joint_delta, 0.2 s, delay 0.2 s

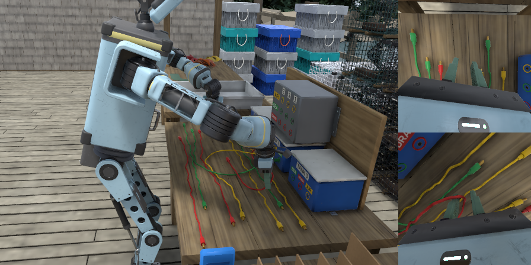R joints 85 45 -98 89 -117 66 -103, 514 -295 69, 17 -10 -98, -41 -91 2, 27. L joints 83 61 -98 111 -132 88 -47, 419 411 112, 13 45 -88, 97 -26 1, 30. Torso joints 485. Base. Camera 72 -1358 738, 14 91 -38, 99 -14 3

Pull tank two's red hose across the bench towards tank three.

R508552501604441589707500 L500500500501500501501500 B500500500
